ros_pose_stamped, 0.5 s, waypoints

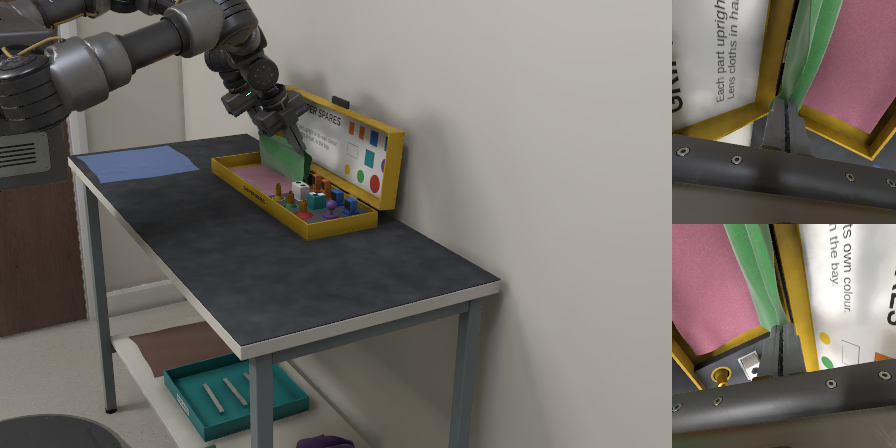R 694 -27 914, 47 -2 -88, 88 -4 47, 2. L 702 166 915, 47 -2 -88, -88 4 -47, 2. Base. Camera -215 -1605 1436, 50 78 -36, 85 -53 2
right_pose: {position: {x: 0.6938, y: -0.0266, z: 0.9142}, orientation: {x: 0.701, y: 0.670, z: 0.169, w: 0.176}}
right_gripper: {position: 0.0020}
left_pose: {position: {x: 0.7020, y: 0.1657, z: 0.9149}, orientation: {x: -0.670, y: 0.701, z: -0.175, w: 0.167}}
left_gripper: {position: 0.0020}
base: {forward: 0.0000, left: 0.0000, turn_left: 0.000}

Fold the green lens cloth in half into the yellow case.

right_pose: {position: {x: 0.6617, y: -0.0253, z: 0.8922}, orientation: {x: 0.689, y: 0.659, z: 0.208, w: 0.217}}
right_gripper: {position: 0.0014}
left_pose: {position: {x: 0.6700, y: 0.1678, z: 0.8930}, orientation: {x: -0.659, y: 0.689, z: -0.219, w: 0.207}}
left_gripper: {position: 0.0000}
